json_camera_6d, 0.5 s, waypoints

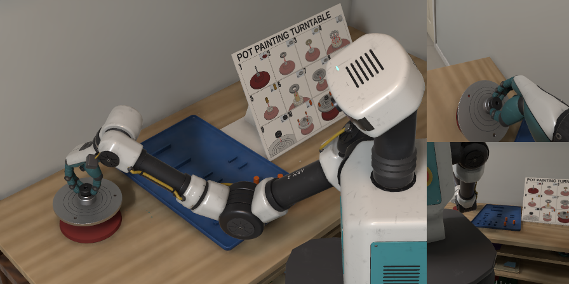R -291 105 1620, 0 79 61, -92 -24 31, 23, tips 15 28 124, 25 65 125, 6 67 125, -10 40 59, -21 39 54. Base. Camera 1930, 0 -79 -62
{"arm": {"position": [-0.291, 0.105, 1.620], "rotation": [-0.390, 0.561, -0.731, -0.921, -0.241, 0.307], "gripper": 0.023, "thumb": [0.015, 0.028, 0.124], "index": [0.025, 0.065, 0.125], "middle": [0.006, 0.067, 0.125], "ring": [-0.010, 0.040, 0.059], "little": [-0.021, 0.039, 0.054]}, "base": [0.000, 0.000, 0.000]}

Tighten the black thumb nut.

{"arm": {"position": [-0.291, 0.105, 1.619], "rotation": [-0.999, 0.027, -0.033, -0.043, -0.617, 0.786], "gripper": 0.008, "thumb": [0.017, 0.045, 0.119], "index": [0.023, 0.055, 0.122], "middle": [0.006, 0.057, 0.122], "ring": [-0.011, 0.042, 0.056], "little": [-0.021, 0.040, 0.052]}, "base": [0.000, 0.000, 0.000]}
